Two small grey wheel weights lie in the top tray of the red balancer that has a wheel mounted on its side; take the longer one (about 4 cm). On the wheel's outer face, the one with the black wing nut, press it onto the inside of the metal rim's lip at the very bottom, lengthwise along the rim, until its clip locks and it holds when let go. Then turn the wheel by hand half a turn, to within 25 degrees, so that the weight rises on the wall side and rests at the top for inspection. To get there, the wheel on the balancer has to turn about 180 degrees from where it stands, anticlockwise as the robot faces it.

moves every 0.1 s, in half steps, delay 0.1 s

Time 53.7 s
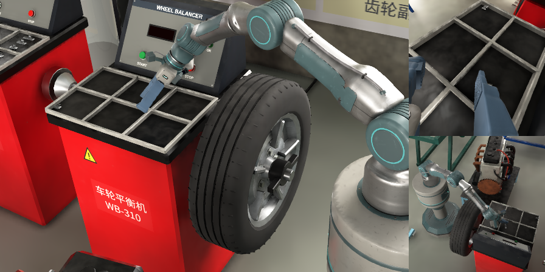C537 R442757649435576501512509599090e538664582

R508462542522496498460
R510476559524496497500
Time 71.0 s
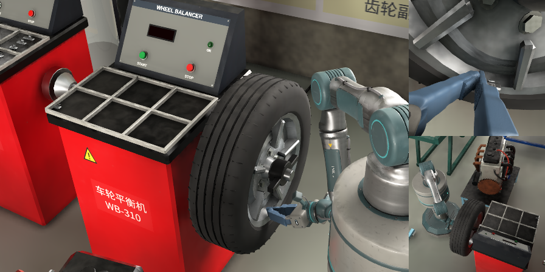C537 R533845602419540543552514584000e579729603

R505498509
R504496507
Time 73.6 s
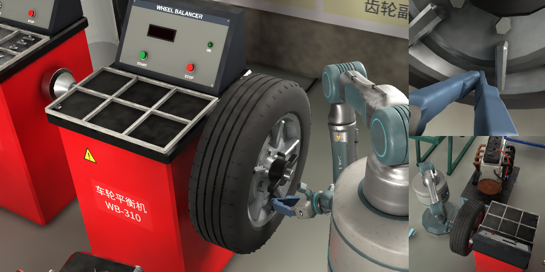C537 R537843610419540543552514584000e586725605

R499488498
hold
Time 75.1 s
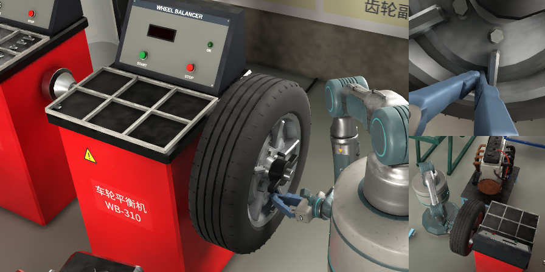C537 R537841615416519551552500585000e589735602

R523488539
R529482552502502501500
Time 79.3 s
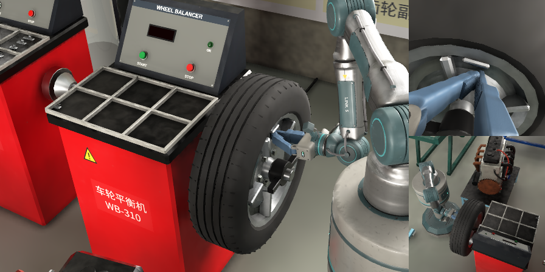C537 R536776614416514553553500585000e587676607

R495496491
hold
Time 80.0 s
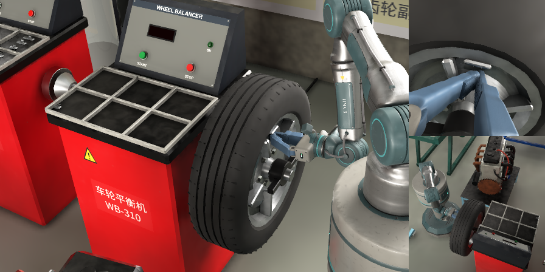C537 R535776613416514553553500585000e585676607

R549498476500500500533
R568496468
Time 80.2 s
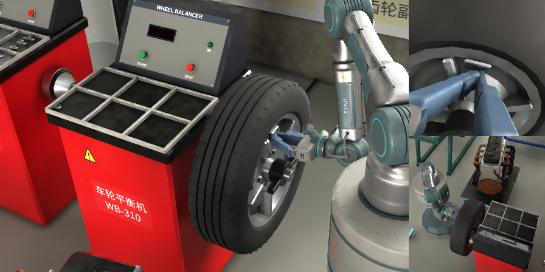C537 R538776611416514553553500585000e592677608

R575494462500500500540
R570494462500500500540
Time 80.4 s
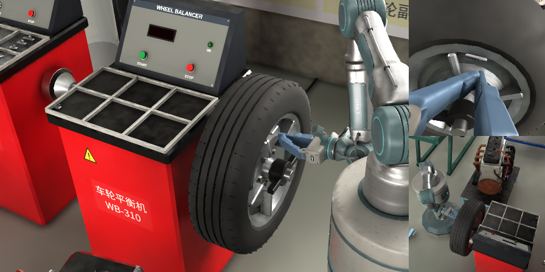C537 R546776607416514553554500584009e604678608

R561494466500498500540
R547494474500498500540
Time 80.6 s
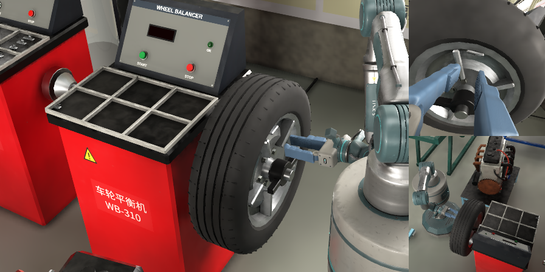C537 R553775603416514553554500584045e616679607

R534494480500500500535
R518498489
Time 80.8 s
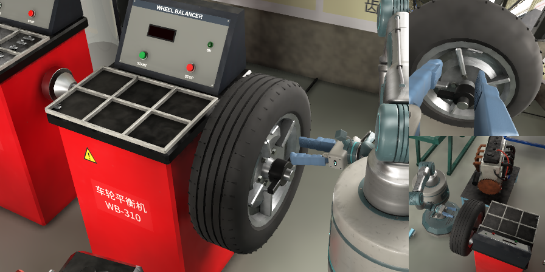C537 R558775601416514553553501585089e622679606

hold
R499498498
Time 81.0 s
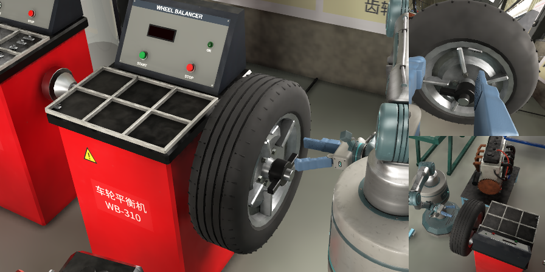C537 R560775600416514553554501584090e624680605

hold
hold
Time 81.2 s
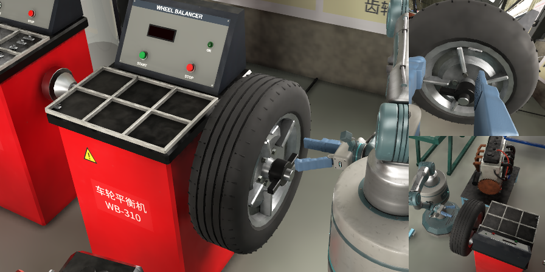C537 R559775600416514553553501584090e624680605

hold
hold
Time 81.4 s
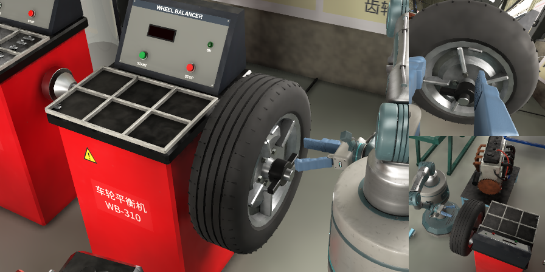C537 R559775600416514553553501584090e624680605

hold
hold
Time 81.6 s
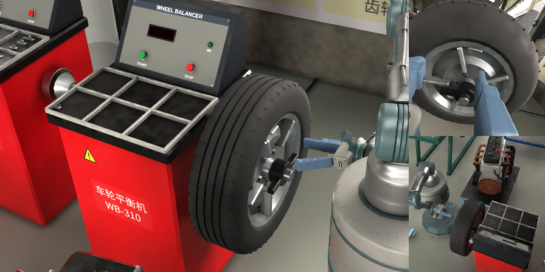C537 R559775600416514553554501584090e624680605

hold
hold
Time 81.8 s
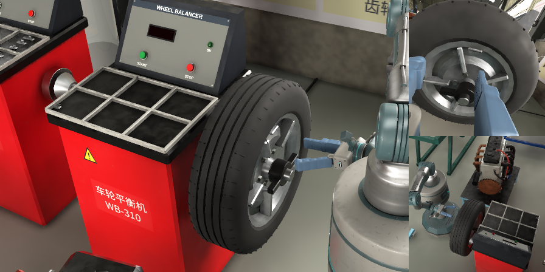C537 R559775600416514553553501584090e624680605

done
